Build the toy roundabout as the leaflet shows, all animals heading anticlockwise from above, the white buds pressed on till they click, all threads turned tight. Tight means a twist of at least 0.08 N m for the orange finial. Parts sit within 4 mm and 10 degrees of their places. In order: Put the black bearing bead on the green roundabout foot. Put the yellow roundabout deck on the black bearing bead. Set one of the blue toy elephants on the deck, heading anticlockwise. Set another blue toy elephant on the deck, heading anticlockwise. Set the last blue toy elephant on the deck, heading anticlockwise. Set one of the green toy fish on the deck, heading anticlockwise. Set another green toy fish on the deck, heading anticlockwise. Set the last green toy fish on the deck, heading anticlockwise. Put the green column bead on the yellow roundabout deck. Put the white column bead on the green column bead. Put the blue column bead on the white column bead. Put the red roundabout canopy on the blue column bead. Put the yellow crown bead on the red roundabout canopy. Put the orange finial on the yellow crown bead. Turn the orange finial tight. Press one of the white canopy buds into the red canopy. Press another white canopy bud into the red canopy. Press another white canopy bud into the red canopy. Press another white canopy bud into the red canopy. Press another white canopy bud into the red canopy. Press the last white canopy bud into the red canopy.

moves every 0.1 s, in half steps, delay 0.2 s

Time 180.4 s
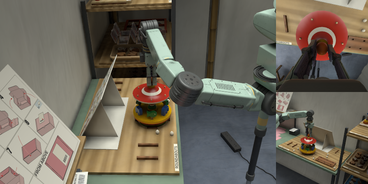C532 R508669551500600500504500600028e536633469

R500500500500612500500e502494501
R500500500500604500500
R499500502500562500500
R499500502500520500500
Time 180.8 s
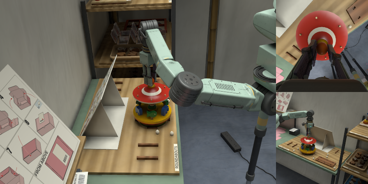C532 R508669551500600499578500563028e535633469

hold
hold
R500500500500500500510
R500500500500500500509
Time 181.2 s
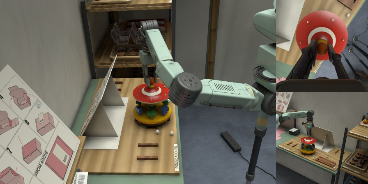C532 R508669551500600499592500539028e535635470

hold
hold
R500500500500488500500
R500500500500446500500
